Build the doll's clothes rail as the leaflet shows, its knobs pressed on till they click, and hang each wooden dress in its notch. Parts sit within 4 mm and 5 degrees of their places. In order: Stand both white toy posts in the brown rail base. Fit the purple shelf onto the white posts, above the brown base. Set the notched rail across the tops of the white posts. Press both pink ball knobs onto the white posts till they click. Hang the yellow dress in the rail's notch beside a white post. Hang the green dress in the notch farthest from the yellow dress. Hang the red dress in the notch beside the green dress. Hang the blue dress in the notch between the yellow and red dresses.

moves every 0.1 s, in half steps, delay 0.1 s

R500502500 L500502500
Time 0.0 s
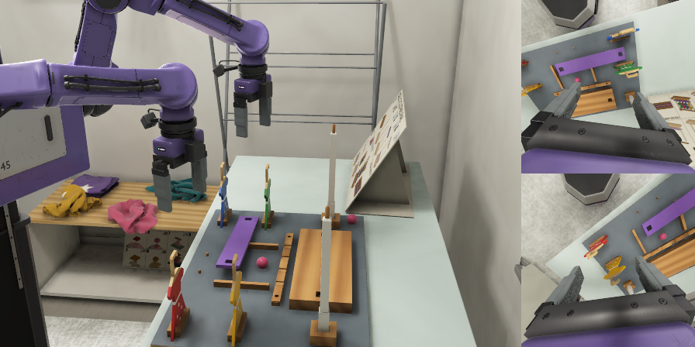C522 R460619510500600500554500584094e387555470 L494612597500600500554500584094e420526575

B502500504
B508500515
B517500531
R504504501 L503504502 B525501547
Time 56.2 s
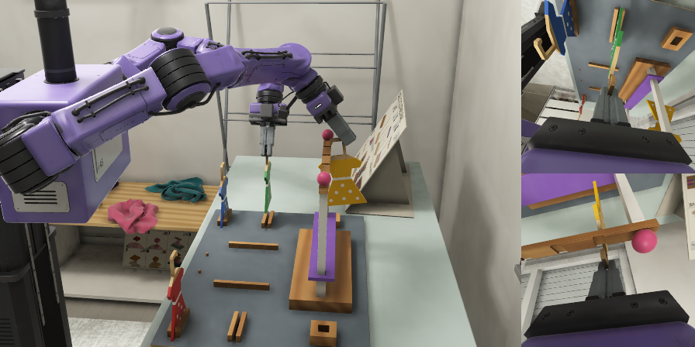C522 R548610568559580491515500599005e462561508 L501632606492587450599500485005e433574675

R475510505
hold
hold
hold
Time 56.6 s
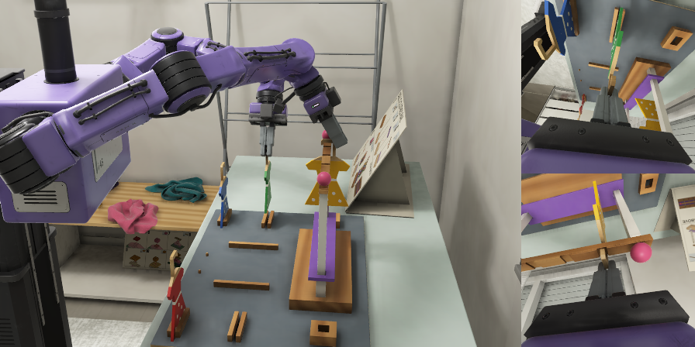C522 R544612568549587493515500599005e463562509 L501632606492587450599500485005e433574675

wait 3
R499502497
hold
hold
R499502497
hold
hold
R497508498
R494514498
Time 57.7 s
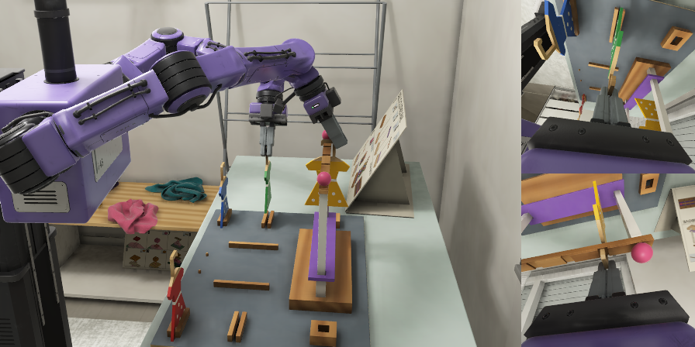C522 R544612568549587493515500599005e463562508 L501632606492587450599500485005e433574675

R494520498
R497522498
hold
R500512500500500500517
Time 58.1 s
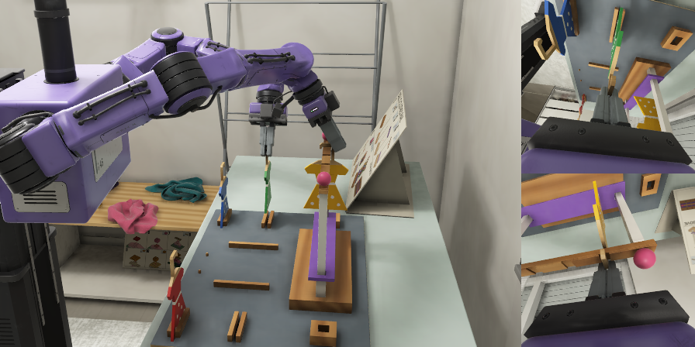C522 R544615568549587493515500599005e463563507 L501632606492587450599500485005e433574675

hold
hold
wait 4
R497498501
R487482501
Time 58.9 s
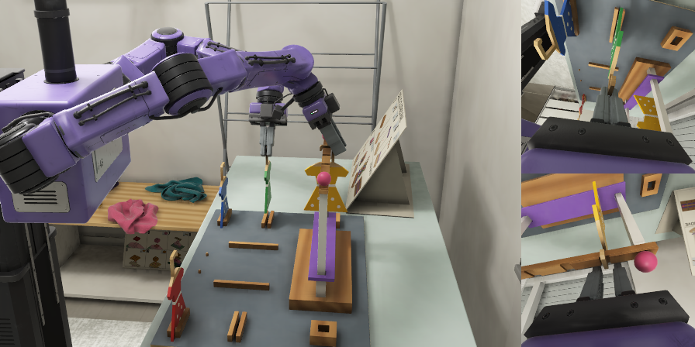C522 R544615568549587493515500599022e463563507 L501632606492587450599500485005e433574675

R477464501
R462448499501506503500
R448444491504514505500 L498498499
R426452474506528509500 L500480500503494499500
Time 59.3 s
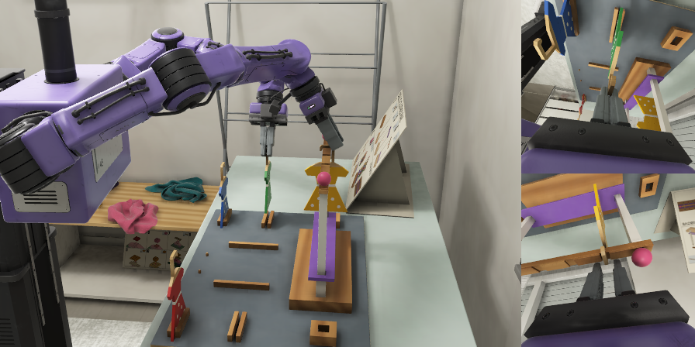C522 R540610568549587492516500599022e461558506 L501632606492586450599500485005e433574675

R409464455508538510500 L501456498504488498500
R395480438507546512500 L507420490507476497500
R388494426507550512500 L510394478509464494500
R387504421505552513500 L516376462509456494500
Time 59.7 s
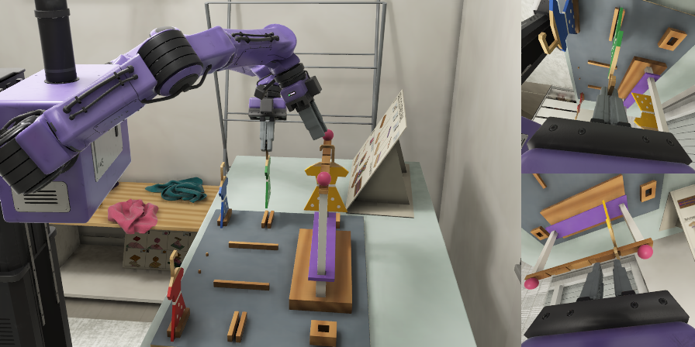C522 R530605563544589488531497595022e459551500 L502627606495587451600500490005e432573675

R388512416504554512503 L522370447508450491500
R390518416504554512500 L526370433507450490500
R392522414503554509500 L533374423505448489500
R392526414502554508500e470466434 L536380415502448489500e519404443
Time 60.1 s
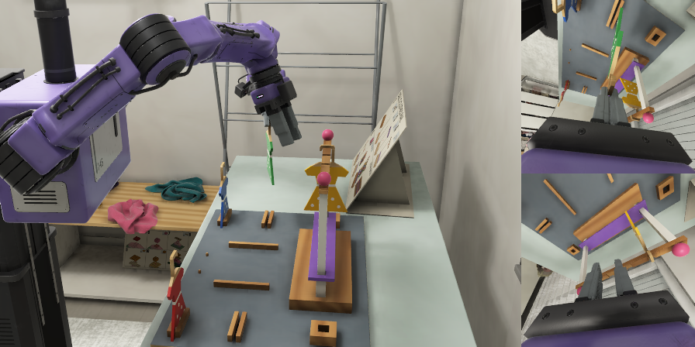C522 R511606550533592479558497581025e455543486 L505605598512590457598495517005e432561671

R392528414500554507503 L540386409501448488500
R393530412497554508500 L543392401499448487500
R393532412496554507500 L548398397497450486500
R394534414494554505500 L553404391493450486500
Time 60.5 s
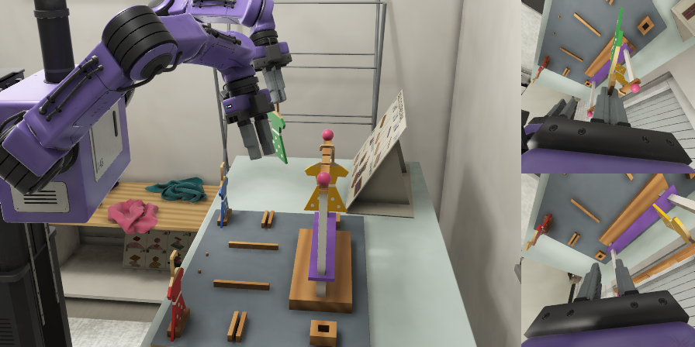C522 R497609539525593473576498565028e452540478 L511590587526589463591490540005e435550664

R395536412493556503500 L556410388491450484500
R397538413493554503500 L560418383490450483500e516420380
R400540413492554502503 L564426381488450482500e517430371
R400544413490554500500 L566434378486452481500e519440365
